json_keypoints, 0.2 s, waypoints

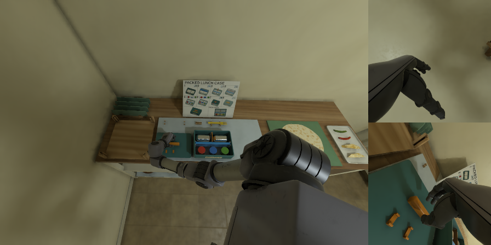R 433 -343 70, -40 -25 -88, 49 -87 3, 36, tips 15 21 124, 23 73 125, 5 73 125, -11 40 66, -27 37 59. L 386 238 296, 52 30 -80, -83 -7 -56, 96, tips 15 12 123, 26 -105 124, 5 -106 125, -16 -106 122, -40 -102 103. Base. Camera 191 -60 953, 23 -45 -86, -89 -46 0
{"right": {"points": [480.4, -313.2, 176.3, 419.3, -318.7, 69.4, 446.7, -367.8, 71.0], "thumb": [15.0, 21.3, 124.1], "index": [22.8, 72.6, 125.2], "middle": [5.0, 72.5, 125.0], "ring": [-11.3, 40.1, 66.0], "little": [-27.0, 37.2, 59.4]}, "left": {"points": [323.7, 202.2, 392.5, 337.9, 234.1, 263.9, 433.8, 241.7, 328.7], "thumb": [15.0, 12.0, 123.1], "index": [25.9, -105.4, 124.4], "middle": [5.0, -106.2, 125.3], "ring": [-16.1, -106.3, 121.7], "little": [-39.7, -102.0, 103.2]}, "base": [0.0, 0.0, 0.000]}

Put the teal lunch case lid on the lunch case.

{"right": {"points": [479.7, -312.8, 159.4, 418.7, -318.1, 52.3, 446.3, -367.3, 53.9], "thumb": [15.0, 22.1, 124.2], "index": [22.7, 72.5, 125.7], "middle": [5.0, 72.6, 124.9], "ring": [-11.3, 40.1, 66.4], "little": [-27.1, 37.1, 59.5]}, "left": {"points": [323.6, 202.3, 392.5, 337.8, 234.1, 263.9, 433.7, 241.7, 328.6]}, "base": [-0.1, 0.0, 0.000]}
